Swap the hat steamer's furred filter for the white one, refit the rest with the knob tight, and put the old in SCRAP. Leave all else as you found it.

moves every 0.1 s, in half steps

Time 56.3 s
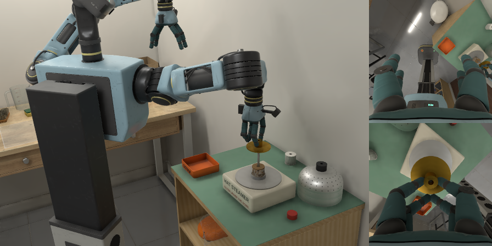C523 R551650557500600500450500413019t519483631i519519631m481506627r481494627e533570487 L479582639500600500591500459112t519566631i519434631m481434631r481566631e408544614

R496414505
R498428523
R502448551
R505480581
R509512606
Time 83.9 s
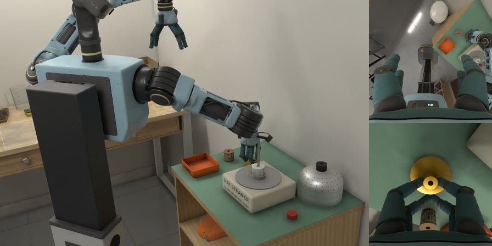C523 R556699608500600500450500413019t519483630i519518631m481506626r481494626e540624535 L479582639500600500591500459112t519566631i519434631m481434631r481566631e408544614

R498408493
R495382486
R494366478
R493360465
R494360454
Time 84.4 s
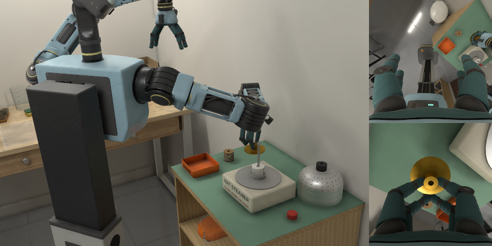C523 R555677606500600501450501413019t519483630i519518631m481506626r481494626e545615529 L479582639500600500591500459112t519566631i519434631m481434631r481566631e408544614

R492364440
R491372424
R487382409
R486396393
R486412381
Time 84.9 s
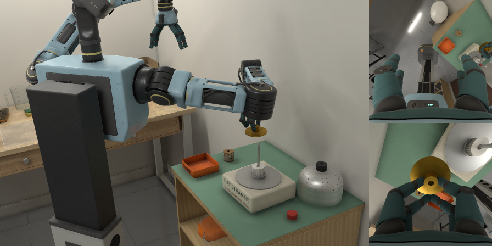C523 R554652590501600501450501413019t519483630i519519631m481506626r481494626e547598513 L479582639500600500591500459112t519566631i519434631m481434631r481566631e408544614

R486428371
R484450367e439354391
R482470365t500515495i500474488
R483492381
R487510409
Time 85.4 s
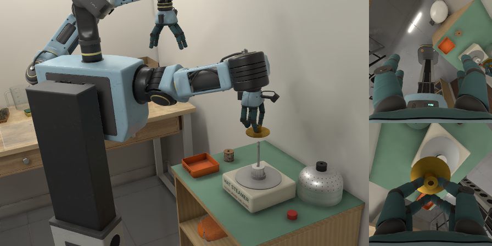C523 R551643565501600501450501413019t519483630i519518631m481506626r481494626e535570491 L479582639500600500591500459112t519566631i519434631m481434631r481566631e408544614

R492518440
hold
hold
hold
hold
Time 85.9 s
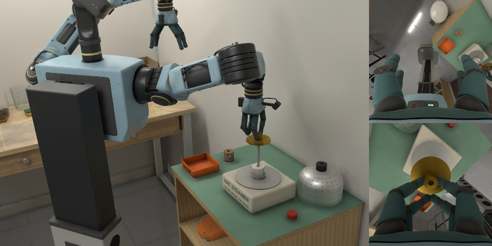C523 R551645557500600500450500413019t519483631i519518631m481506626r481494626e530565487 L479583639500600500591500459112t519566631i519434631m481434631r481566631e408544614

hold
R497498498
R498502499
R498508499
R497516500
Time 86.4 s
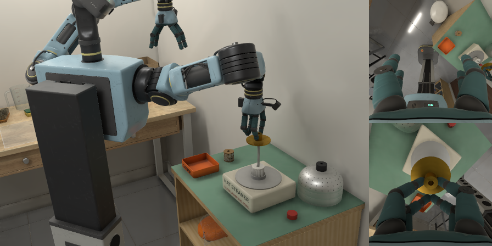C523 R551646557500600500450500413019t519483631i519518631m481506626r481494626e531566487 L479582639500600500591500459112t519566631i519434631m481434631r481566631e408544614

R496522499
R496528499
R497542498
R497560498
R497576498
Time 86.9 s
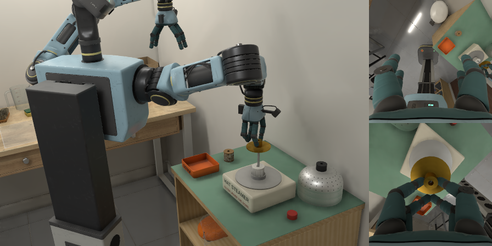C523 R551653557500600500450500413019t519483631i519518631m481506626r481494626e533567489 L479582639500600500591500459112t519566631i519434631m481434631r481566631e408544614

R497584498
R497578498
R496566499
R496550499
R496536499
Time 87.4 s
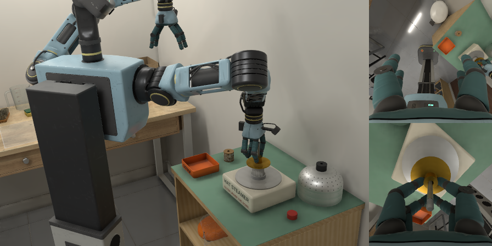C523 R551669557500600500450500413019t519483631i519518631m481506626r481494626e538572494 L479582639500600500591500459112t519566631i519434631m481434631r481566631e408544614

R497522498
hold
hold
hold
hold
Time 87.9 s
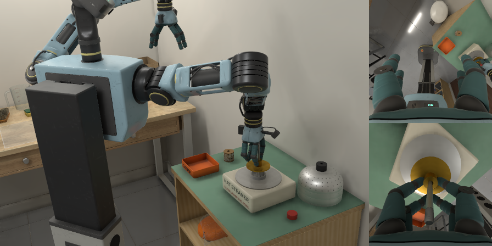C523 R551671557500600500450500413019t519483631i519518631m481506626r481494626e538574494 L479582639500600500591500459112t519566631i519434631m481434631r481566631e408544614

R497500498t500512496i500481492m500493497r500507497
R497498498t500504499i500493498m500498499r500502499
Rt500499500i500501500m500501500r500499500
R497492498t500497500i500503500m500503500r500497500
R496474499t500495500i500505500m500505500r500495500
R497450500t500483500i500517500m500521503r500479503
R497422500t500485500i500514500m500523504r500478504
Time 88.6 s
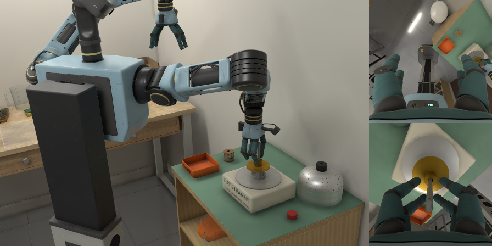C523 R551667557500600500450500413041t519471631i519528632m481518629r481482629e537572493 L479582639500600500591500459112t519566631i519434631m481434631r481566631e408544614

R496402499t500491500m500520503r500481503e471472472
R497390498i500503500r500489502
R500388497m500506501r500494501
R514400495
R534420495r500498500
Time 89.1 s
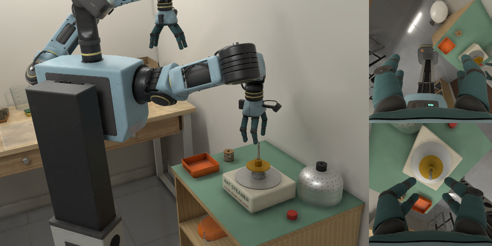C523 R552646557500600500450501413052t519466631i519534631m481533631r481467631e531566488 L479582639500600500591500459112t519566631i519434631m481434631r481566631e408544614

R566452491499498502500m500501500
R595484488
R615514485
R623538484
R625554482500498497500
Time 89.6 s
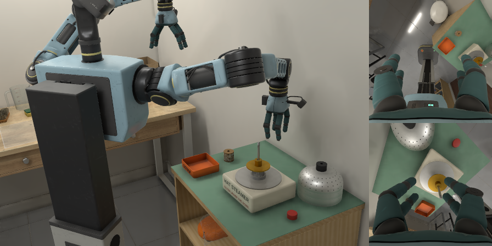C523 R573645555499600500451500413052t519466631i519534631m481534631r481466631e534569490 L479582639500600500591500459112t519566631i519434631m481434631r481566631e408544614

R625564482
R620572481
R619576483500498497500
R615580482
R609580483498498496500
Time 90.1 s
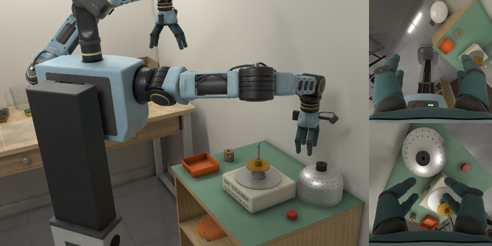C523 R598660552498600501452500412052t519466631i519534631m481534631r481466631e543583500 L479582639500600500591500459112t519566631i519434631m481434631r481566631e408544614

R588570485
R565556488
R536534492
hold
R502506497
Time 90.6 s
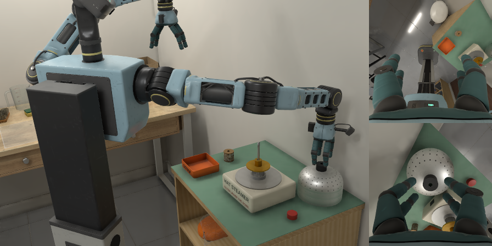C523 R609669550500600500453500412052t519466631i519534631m481534631r481466631e546595509 L479582639500600500591500459112t519566631i519434631m481434631r481566631e408544614

hold
hold
hold
R497512500t500512500i500488500m500488500r500512500
R497526500
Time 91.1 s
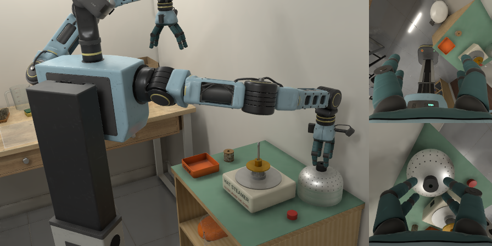C523 R609670550500600500453500412041t519471631i519529632m481529631r481471631e546596509 L479582639500600500591500459112t519566631i519434631m481434631r481566631e408544614

R496534499t500512500i500487500m500488500r500512500
R497534498t500513500i500486500m500487500r500513500
R497526498t500512500i500488500m500487500r500512500
R497518498t500504499i500493498m500493498r500507498
Rt500506497i500488495m500488495r500511495
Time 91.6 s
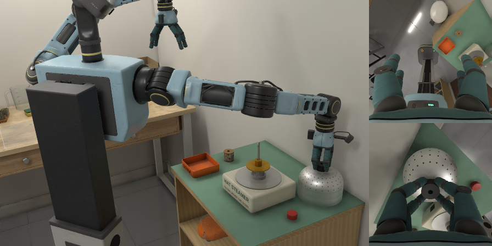C523 R609676550500600500452500412013t519485631i519515631m481515631r481484631e547598511 L479582639500600500591500459112t519566631i519434631m481434631r481566631e408544614

Rt499510494i500482491m500483491r500518491
Rm500484493
R497502500502498501500t499510496i500483493m500484494r500518493
R497500500
Rm500484494
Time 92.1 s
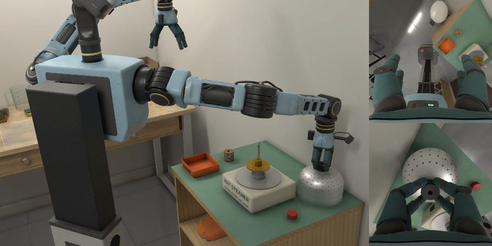C523 R609676550500600500453500412009t519487629i519512630m481513630r481486630e547599511 L479582639500600500591500459112t519566631i519434631m481434631r481566631e408544614

hold
hold
R496484499
R496462499500496500500
R494426498501490498500t499508497i500487494m500487494r500515493
R490396497500484497500t499506498i500489496m500490496r500512495
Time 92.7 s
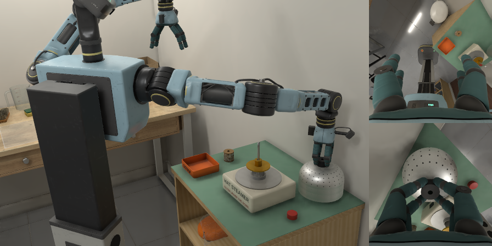C523 R609670551500600500456500410009t519487630i519512630m481513630r481486630e547596509 L479582639500600500591500459112t519566631i519434631m481434631r481566631e408544614

R480372500498480499500i500488495m500489495r500513494
R471362499500478500500t500508497i500486494m500487494r500515493
R463360500500476500500t500509497i500484493m500485493r500517493
R454362501500476500500t499510496i500483492m500484492r500518492
R443366503499474502500m500484493e484460468
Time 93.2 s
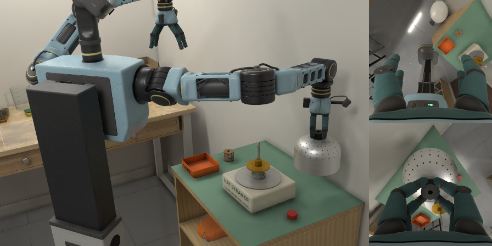C523 R603643551501600500471500404008t519488630i519512630m481513630r481486630e544585502 L479582639500600500591500459112t519566631i519434631m481434631r481566631e408544614

R433368503500474503500e480468466
R420376504500474503500e477470463
R410384504500476503500t499510496i500482492m500483492e476466465
R398398504500476500500e473468463
R386410506500476500500e470468463
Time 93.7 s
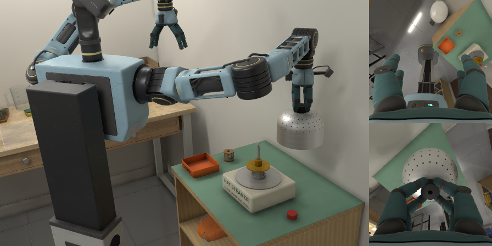C523 R587620552501600500488500401008t519488630i519512630m481513630r481486630e539577494 L479582639500600500591500459112t519566631i519434631m481434631r481566631e408544614

R375434508499476502500
R369460510500476503500
R371500510500476503500
R381538507500476503500
R402576505500476503500
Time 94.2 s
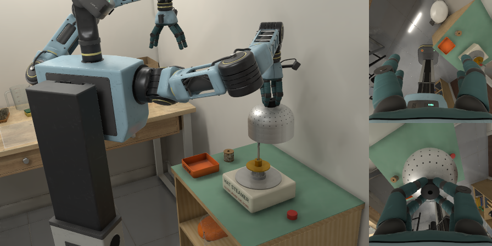C523 R562617554502600500505500400008t519488630i519512630m481513630r481486630e531571485 L479582639500600500591500459112t519566631i519434631m481434631r481566631e408544614

R425604504500476503500
R452622502500478503500
R472624502500482503500
R486606499500488503500
R491580499
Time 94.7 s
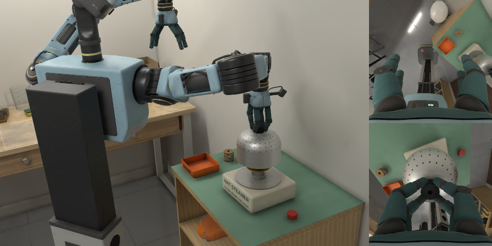C523 R555641555500600500517500402008t519488630i519512630m481513630r481486630e530571484 L479582639500600500591500459112t519566631i519434631m481434631r481566631e408544614

R494548498
hold
hold
hold
hold
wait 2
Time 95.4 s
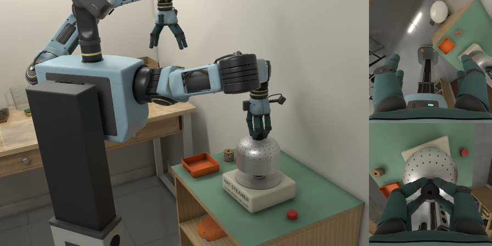C523 R555645555500600500518500402008t519488630i519512630m481513630r481486630e530571485 L479582639500600500591500459112t519566631i519434631m481434631r481566631e408544614

R499498502
R499500502
R499508502
R498516499
R498522499
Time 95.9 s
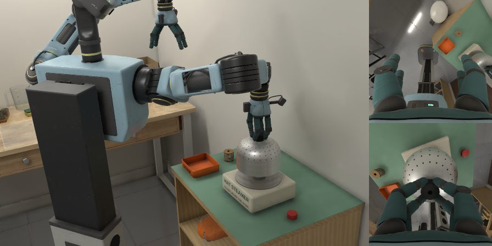C523 R555647555500600500518500402008t519488630i519512630m481513630r481486630e531571485 L479582639500600500591500459112t519566631i519434631m481434631r481566631e408544614

R498528499
R496538499
R496546499
R496546499
R498538499
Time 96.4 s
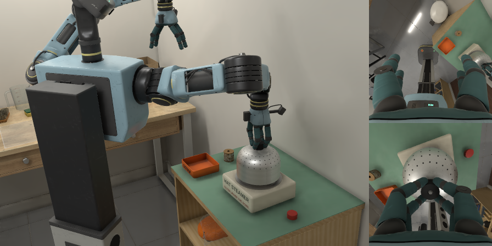C523 R555656555500600500518500402008t519488630i519512630m481513630r481486630e533572487 L479582639500600500591500459112t519566631i519434631m481434631r481566631e408544614

hold
hold
R496502499
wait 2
R497500500t499508497i500487494m500487495r500514494
R497498500t500503499i500495498m500496498r500505498
R497496500t500499500i500501500m500501500r500499500
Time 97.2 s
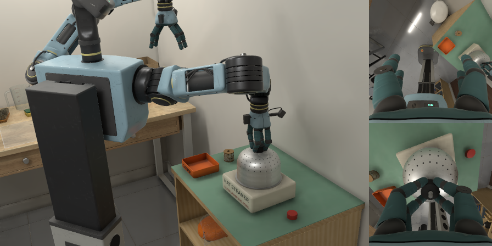C523 R555657555500600500518500402010t519487630i519513630m481514630r481486630e534573488 L479582639500600500591500459112t519566631i519434631m481434631r481566631e408544614

R497492500t500497500i500503500m500503500r500497500
R497472498t500495500i500504500m500504500r500495500e494502491
R497450498t499481501i500519500m500518500r500482500
R500428490501492498500t499479501i500521500m500520500r500479500
R505422479500484500500t499487501i500516500m500515500r500486500
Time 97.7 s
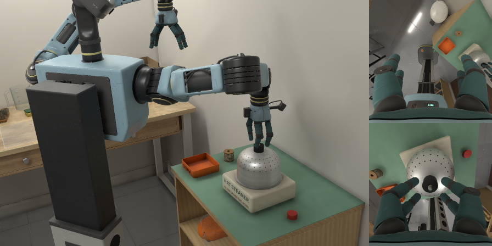C523 R556650555500600500520500402047t519468631i519531631m481531631r481468631e532572486 L479582639500600500591500459112t519566631i519434631m481434631r481566631e408544614

R521432454500472500500i500505500m500505500r500495500
R538452428498462499500t500501500r500501500
R551482406498454499500
R556512397498450499500
R556540400500448500500e472502474
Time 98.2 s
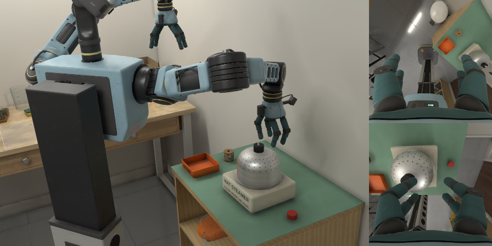C523 R564644539500600500547500412049t519467631i519533631m481533631r481467631e523568479 L479582639500600500591500459112t519566631i519434631m481434631r481566631e408544614

R551562406498448499500e485510484
R544580416498448499500e499518492
R539594427498448499500
R532606439498448499500
R526614447498448499500
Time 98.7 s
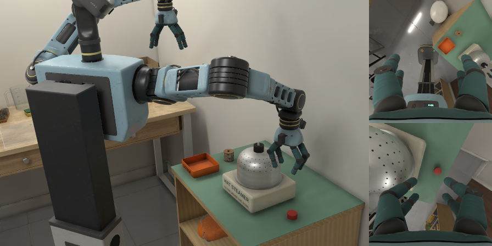C523 R573662524499600500575501434049t519467631i519533631m481533631r481467631e523571477 L479582639500600500591500459112t519566631i519434631m481434631r481566631e408544614

R521620458500446497500
R514622468500446497500
R509622477500448497500e544546532
R506620485500450497500e544550535
R503602492500458497500
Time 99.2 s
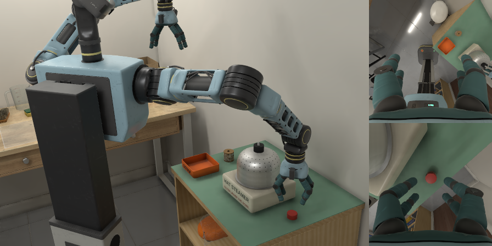C523 R577687518500600500594500465049t519467631i519533631m481533631r481467631e531579482 L479582639500600500591500459112t519566631i519434631m481434631r481566631e408544614

R501578496500468497500
R498546496500480497500
R497522498
hold
hold
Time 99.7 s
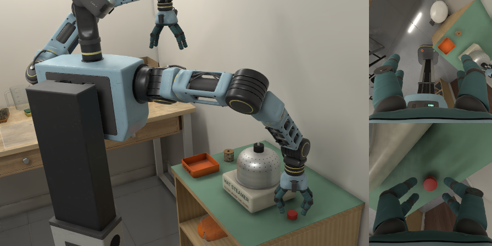C523 R577695518501600500597499476049t519467631i519533631m481533631r481467631e535583486 L479582639500600500591500459112t519566631i519434631m481434631r481566631e408543614

R497498500
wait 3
R497498500
hold
hold
R497508500499500502500t500512500i500488500m500488500r500512500
R497520500
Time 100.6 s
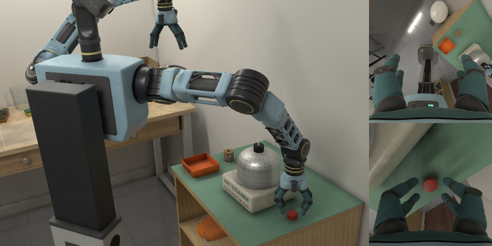C523 R577696518500600500597500476038t519473631i519528631m481528631r481472631e535583487 L479582639500600500591500459112t519566631i519434631m481434631r481566631e408543614

R496528499t500512500i500488500m500488500r500512500
R496528499t500512500i500487500m500488500r500512500
R496522499t500511500i500488500m500488500r500512500
Rt500506500i500494500m500495500r500505500
R497506500t500501500i500495500m500501500r500502500
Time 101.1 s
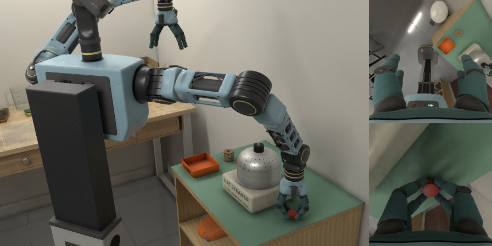C523 R577700518500600500597500476011t519487632i519514632m481516631r481485631e538586490 L479582639500600500591500459112t519566631i519434631m481434631r481566631e408543614

Rt500504498i500494497m500494497r500506497
Rt500508496i500488495m500487495r500512495
Rt500511495i500484492m500482493r500516493
hold
Rt500508497i500486494m500485494
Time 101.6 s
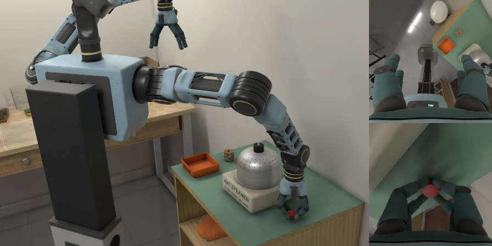C523 R577701518500600500597500476006t519490630i519512630m481513630r481487630e538586490 L479582639500600500591500459112t519566631i519434631m481434631r481566631e408543614

R498492499500498500500
R498476499500496500500t499508497
R497454500500488500500t499507498i500489496m500488495r500513495
R494432501500478500500t499505498i500492497m500491497r500510496
R493414502500466500500
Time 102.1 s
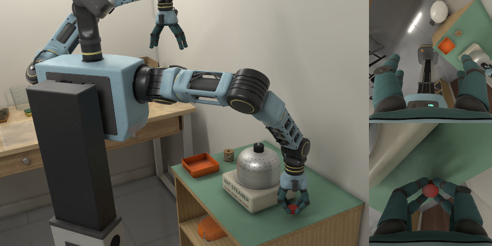C523 R577694518500600500599500484007t519489630i519512630m481513631r481487630e535583487 L479582639500600500591500459112t519566631i519434631m481434631r481566631e408543614

R492404507500458500500t499506497i500489495m500489495r500512495
R490398510500454500500t499508497i500487495m500487495r500513495e460474460
R489396515500454500500i500486494m500485494r500515494e460472466
R486396519502452501500e462474470
R482398524502452501500e468478476
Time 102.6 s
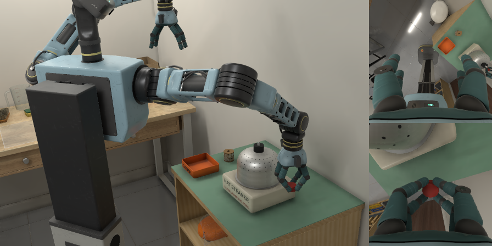C523 R575673521500600500599500515006t519489630i519512630m481513630r481487630e527576479 L479582639500600500591500459112t519566631i519434631m481434631r481566631e408544614

R478400531499452502500e473482480
R474404538499452502500
R469408546499452502500
R465414554500452500500
R460422562500452500500
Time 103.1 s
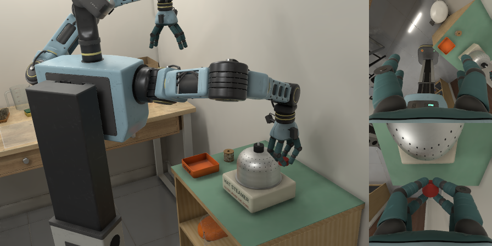C523 R570655530500600500588500547006t519489630i519512630m481513631r481487630e522573476 L479582639500600500591500459112t519566631i519434631m481434631r481566631e408544614

R455432569502452501500
R453442575502452501500
R449454579500454503500
R447468583500454500500
R447482583500456500500
